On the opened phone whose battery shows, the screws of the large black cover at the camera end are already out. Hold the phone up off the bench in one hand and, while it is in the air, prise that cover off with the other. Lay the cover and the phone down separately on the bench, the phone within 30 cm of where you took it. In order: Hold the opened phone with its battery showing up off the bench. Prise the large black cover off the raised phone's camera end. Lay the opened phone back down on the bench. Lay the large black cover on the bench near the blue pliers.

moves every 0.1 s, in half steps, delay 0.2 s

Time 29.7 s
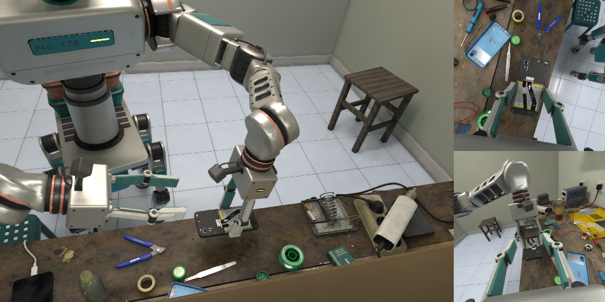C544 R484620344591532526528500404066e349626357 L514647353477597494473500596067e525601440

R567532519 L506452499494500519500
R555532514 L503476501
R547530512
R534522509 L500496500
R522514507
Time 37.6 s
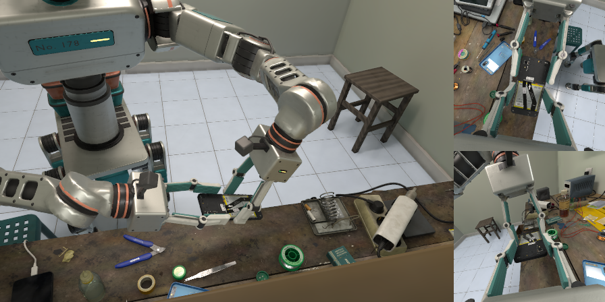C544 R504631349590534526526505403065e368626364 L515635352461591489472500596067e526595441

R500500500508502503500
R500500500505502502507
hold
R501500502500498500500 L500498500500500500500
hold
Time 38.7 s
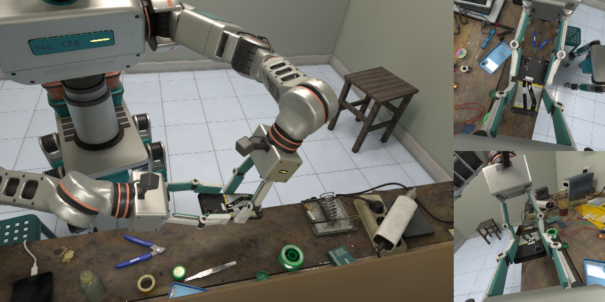C544 R504631349590534526524508403062e369626364 L515635353461591490473499596067e526595440

R502492504495498498500
R502488504490496498500
R501490502486496496500
R501494502487496498500
R500498500492496497500
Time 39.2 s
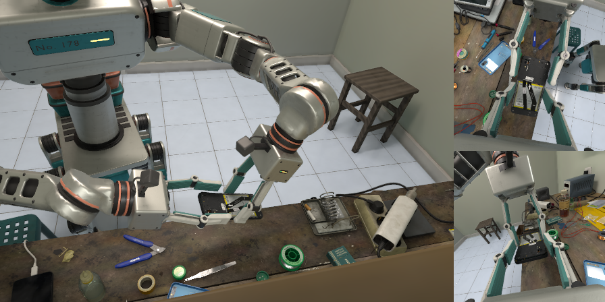C544 R504630350590534526525506403070e369625364 L515635353461591490473499596067e526594440

hold
hold
R500500500500500500496
hold
hold
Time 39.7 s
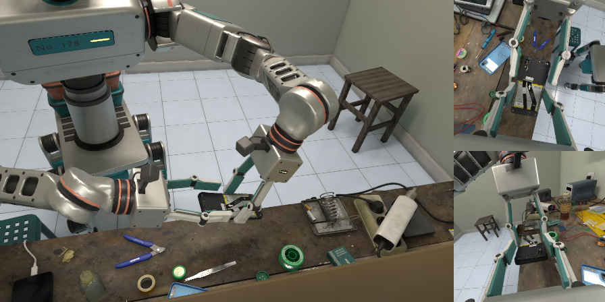C544 R504630350590534526528500404070e369625363 L515635353461591490473499596067e526595440

hold
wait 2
R498504501
R496508500502500499500
R496508500
R497506499
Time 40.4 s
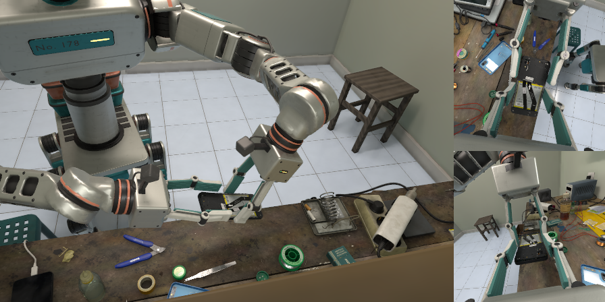C544 R504630350590534526528500404066e369625363 L515635353461591490473499596067e526594440

R497506499
R497506499
R497508499
hold
hold
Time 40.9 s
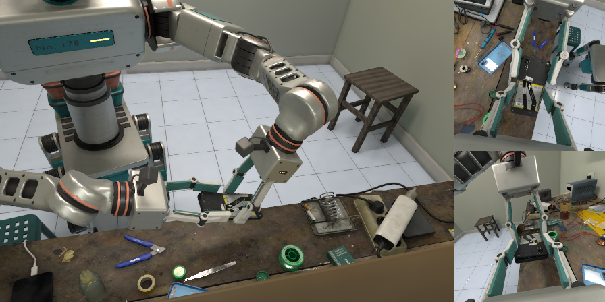C544 R504631350591533526528500404066e368626364 L515635353461592490473499596067e525595440

hold
R497506499501502502496
hold
hold
R499506498501500502500
hold
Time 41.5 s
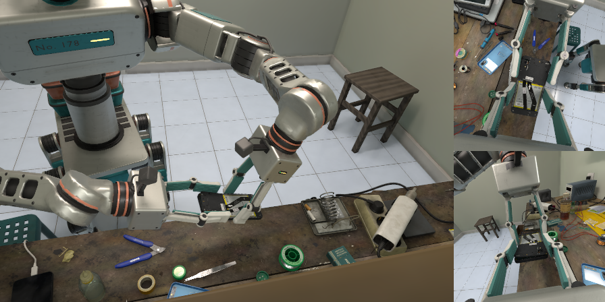C544 R504631350591533526527500404066e368627364 L515635353461592490473499596067e525594440

hold
hold
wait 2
R500502500
R500498500501500502504
R500496500
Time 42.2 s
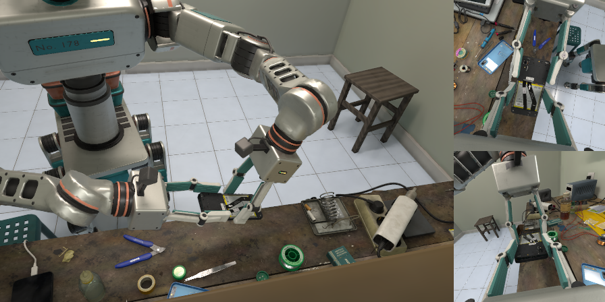C544 R504631350591533526528500404062e368626364 L515635353461592490473499596067e525594440

R502494499
hold
hold
hold
hold
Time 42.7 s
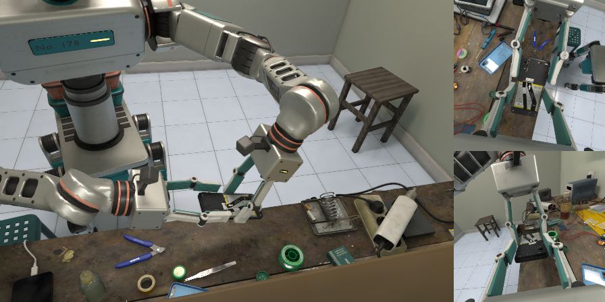C544 R504630350590534526528501404067e368625364 L515635353461591490473499596067e526594440

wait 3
R500500500500500500503
hold
R499500503
hold
R499502503
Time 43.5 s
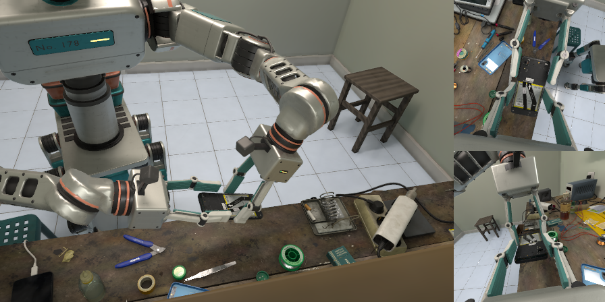C544 R504630350590534526528501404070e369625364 L515635353461591490473499596067e526595440

R500506500
R498508501
R498508501
hold
hold
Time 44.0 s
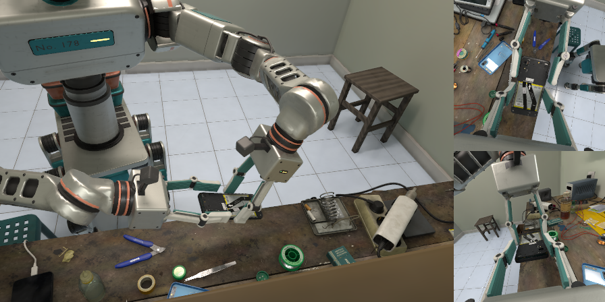C544 R504631350590534526528501404070e368626364 L515635353461591490473499596067e526595440

hold
R499502498500500500496
hold
R499502498500500500493
hold
R499502498500502500497
hold
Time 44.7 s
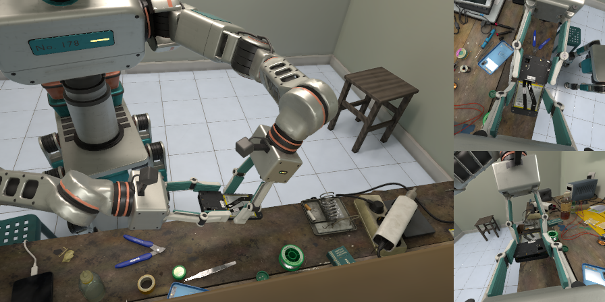C544 R504631350591533526528500404064e368626364 L515635353461592490473499596067e525594440

hold
R499502498501500502500
hold
hold
hold
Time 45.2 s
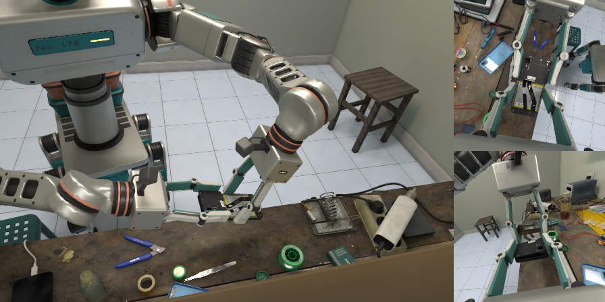C544 R504631350591533526528500404064e368627364 L515635353461591490472499596067e525595440

R502496499
R502488499
R504480500
R505474502
R506472503
R505472502
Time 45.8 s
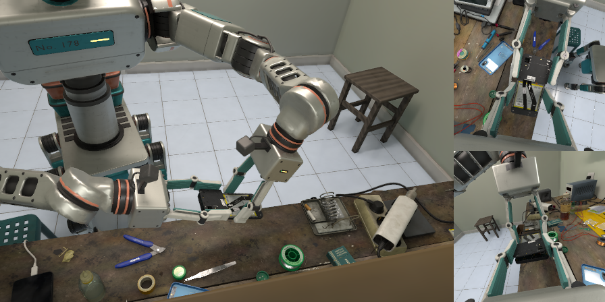C544 R504629350590534526527500404064e368625363 L515634353461591490473499596067e525594440

R505474502
R505478502
hold
hold
R500498500
